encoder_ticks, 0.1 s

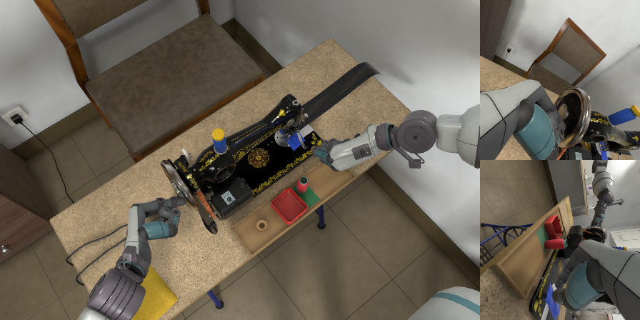R joints 63 97 -53 128 120 -15 -103, 589 -366 831, 71 1 -71, 2 100 3, 0, tips 21 46 153, 25 70 155, 9 55 92. L joints 98 62 -78 129 46 -33 123, 652 31 912, 0 -92 -38, -95 -12 30, 0, tips 30 -55 100, 25 -62 154, 8 -54 93. Torso joints 330. Base. Camera 324 61 1800, 35 -21 -91, -59 -81 -3
2767,3154,1444,3505,3418,1878,876,0,21,46,153,25,70,155,9,55,92,3160,2751,1166,3516,2569,1678,3446,0,30,-55,100,25,-62,154,8,-54,93,330,0,0,2048

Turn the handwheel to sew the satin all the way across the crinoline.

2768,3152,1440,3501,3426,1877,867,0,21,46,153,25,70,155,9,55,93,3224,2722,1163,3471,2677,1671,3381,0,30,-55,99,25,-61,154,8,-54,93,331,0,0,2048
